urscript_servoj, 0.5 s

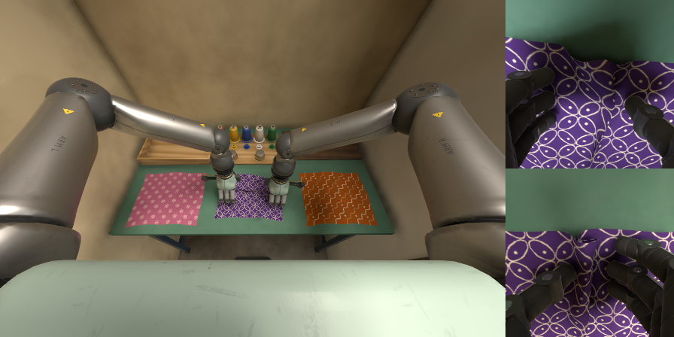R joints 91 21 -124 105 -57 -7 -6, 438 -100 818, -1 0 -100, -100 4 1, 28, tips 0 -23 144, 23 31 147, 0 23 146, -23 23 146. L joints 92 20 -125 101 -55 -4 -13, 456 101 820, -2 -1 -100, 100 -4 -2, 64, tips 0 42 145, 23 -40 147, 0 -40 147, -23 -39 147. Torso joints 781. Base. Head 0 56. Camera 123 0 1498, 56 0 -83, 0 -100 0
servoj([1.5824, 0.3591, -2.1653, 1.8274, -0.9903, -0.1196, -0.1009]) # right
rq_move(198) # right
set_thumb([0.000, -0.023, 0.144]) # right
set_index([0.023, 0.031, 0.147]) # right
set_middle([0.000, 0.023, 0.146]) # right
set_ring([-0.023, 0.023, 0.146]) # right
servoj([1.6056, 0.3431, -2.1872, 1.7708, -0.9669, -0.0627, -0.2212]) # left
rq_move(125) # left
set_thumb([0.000, 0.042, 0.145]) # left
set_index([0.023, -0.040, 0.147]) # left
set_middle([0.000, -0.040, 0.147]) # left
set_ring([-0.023, -0.039, 0.147]) # left
set_torso([0.781])
set_base([0.000, 0.000, 0.0000])
set_head([0.0008, 0.9769])

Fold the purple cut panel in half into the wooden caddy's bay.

servoj([1.5769, 0.3623, -2.1703, 1.8256, -0.9798, -0.1348, -0.1082]) # right
rq_move(197) # right
set_thumb([0.000, -0.024, 0.145]) # right
set_index([0.023, 0.024, 0.146]) # right
servoj([1.5989, 0.3396, -2.1888, 1.7624, -0.9637, -0.0641, -0.2247]) # left
rq_move(131) # left
set_thumb([0.000, 0.038, 0.145]) # left
set_index([0.023, -0.038, 0.146]) # left
set_middle([0.000, -0.038, 0.146]) # left
set_ring([-0.023, -0.037, 0.146]) # left
